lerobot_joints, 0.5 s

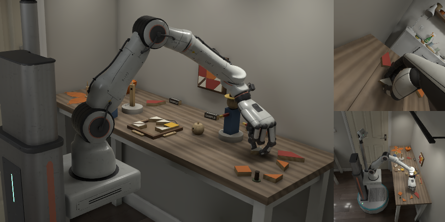R joints 15 30 94 -63 64 84, 639 -280 824, 0 0 -100, 0 -100 0, 21, tips 22 45 176, 34 86 177, 8 88 177, -14 57 90, -30 56 81. Torso joints 403. Base. Camera -748 -1155 1499, 67 67 -32, 71 -70 3
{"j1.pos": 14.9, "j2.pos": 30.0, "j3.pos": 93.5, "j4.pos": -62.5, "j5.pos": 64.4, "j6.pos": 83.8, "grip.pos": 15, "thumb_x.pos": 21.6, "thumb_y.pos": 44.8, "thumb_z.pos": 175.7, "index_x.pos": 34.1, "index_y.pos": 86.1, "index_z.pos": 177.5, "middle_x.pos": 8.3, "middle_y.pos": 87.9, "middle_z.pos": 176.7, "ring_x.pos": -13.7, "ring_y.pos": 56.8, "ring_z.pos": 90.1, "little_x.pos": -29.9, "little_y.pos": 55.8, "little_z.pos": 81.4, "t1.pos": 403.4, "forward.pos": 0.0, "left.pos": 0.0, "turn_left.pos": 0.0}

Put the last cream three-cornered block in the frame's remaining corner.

{"j1.pos": 11.6, "j2.pos": 19.2, "j3.pos": 104.2, "j4.pos": -67.0, "j5.pos": 63.7, "j6.pos": 95.8, "grip.pos": 4, "thumb_x.pos": 22.4, "thumb_y.pos": 53.0, "thumb_z.pos": 173.5, "index_x.pos": 33.1, "index_y.pos": 80.4, "index_z.pos": 176.1, "middle_x.pos": 8.3, "middle_y.pos": 84.4, "middle_z.pos": 175.3, "ring_x.pos": -13.6, "ring_y.pos": 57.8, "ring_z.pos": 82.4, "little_x.pos": -29.6, "little_y.pos": 57.8, "little_z.pos": 75.0, "t1.pos": 403.4, "forward.pos": 0.0, "left.pos": 0.0, "turn_left.pos": 0.0}
